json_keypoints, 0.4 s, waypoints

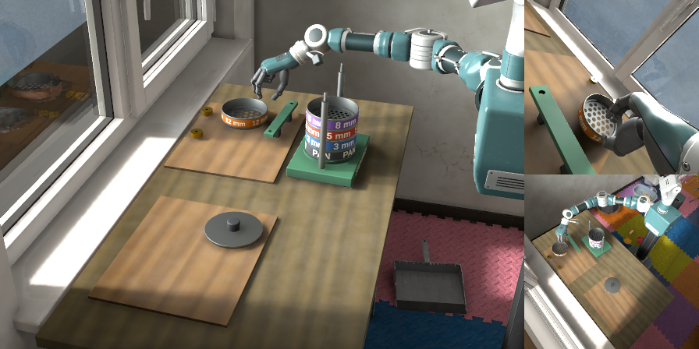R 694 -438 86, 24 10 -96, 88 39 26, 29, tips 15 25 124, 24 68 125, 6 68 125, -10 41 66, -21 39 60. Base. Camera 190 1451 1052, 22 -81 -54, -96 -27 0
{"arm": {"points": [664.5, -450.9, 202.2, 672.1, -447.9, 80.0, 715.1, -428.9, 92.9], "thumb": [15.2, 24.6, 123.9], "index": [24.0, 68.4, 124.9], "middle": [6.3, 68.4, 125.0], "ring": [-9.8, 40.6, 66.1], "little": [-21.4, 39.2, 59.8]}, "base": [0.0, 0.0, 0.000]}

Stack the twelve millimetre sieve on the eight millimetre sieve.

{"arm": {"points": [665.1, -451.0, 162.0, 677.9, -445.7, 41.3, 712.0, -430.6, 51.7], "thumb": [15.2, 29.6, 123.9], "index": [24.0, 62.7, 124.9], "middle": [6.3, 61.8, 125.0], "ring": [-9.8, 40.6, 66.2], "little": [-21.0, 39.3, 59.3]}}
